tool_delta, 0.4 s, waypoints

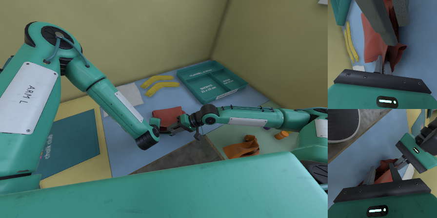R 45 534 272, -73 68 -1, -68 -73 -1, 43. L -33 546 315, 14 70 70, -14 71 -69, 3. Base. Head -8 52. Camera 586, 0 79 61, 100 0 0

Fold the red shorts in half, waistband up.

R503504509501498502496 L500500500500500500497 B500500500
